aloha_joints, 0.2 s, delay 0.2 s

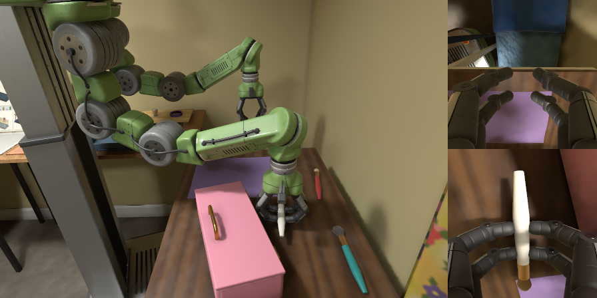R joints 32 -5 60 53 128 137 -57, 462 -433 20, 0 0 -100, -90 44 0, 14, tips 18 -15 130, 18 14 130, -18 14 130, -18 -14 130. L joints -23 16 52 51 105 164 -70, 545 1 120, 1 0 -100, 95 -32 1, 25, tips 18 21 147, 18 -20 147, -18 -20 147, -18 20 147. Torso joints 644. Base. Camera 210 -916 512, 20 86 -47, 96 -26 -7
[-0.399, 0.280, 0.905, 0.885, 1.840, 2.868, -1.227, 0.20, 0.018, 0.021, 0.147, 0.018, -0.020, 0.147, -0.018, -0.020, 0.147, -0.018, 0.020, 0.147, 0.551, -0.087, 1.046, 0.920, 2.238, 2.389, -1.001, 0.11, 0.018, -0.015, 0.130, 0.018, 0.014, 0.130, -0.018, 0.014, 0.130, -0.018, -0.014, 0.130, 0.644, 0.000, 0.000, 0.000]

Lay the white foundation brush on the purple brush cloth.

[-0.399, 0.281, 0.903, 0.886, 1.840, 2.867, -1.227, 0.20, 0.018, 0.021, 0.147, 0.018, -0.021, 0.147, -0.018, -0.021, 0.147, -0.018, 0.021, 0.147, 0.382, -0.229, 1.184, 1.007, 2.141, 2.519, -0.975, 0.00, 0.018, -0.011, 0.127, 0.018, 0.007, 0.126, -0.018, 0.006, 0.126, -0.018, -0.007, 0.126, 0.644, 0.000, 0.000, 0.000]
